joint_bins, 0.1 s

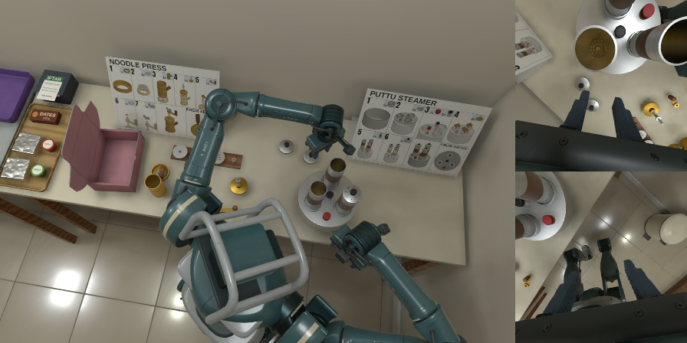R joints 128 51 -94 131 -55 93 -94, 281 -162 301, -1 1 -100, -9 -100 -1, 67. L joints 117 25 -107 85 -65 88 133, 490 100 270, 0 -1 -100, -97 23 0, 36. Torso joints 397. Base. Camera -25 -127 1395, 27 27 -93, 70 -71 0

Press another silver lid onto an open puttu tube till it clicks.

128 128 128 128 128 128 128 156 125 137 124 130 123 125 127 83 128 128 128 128
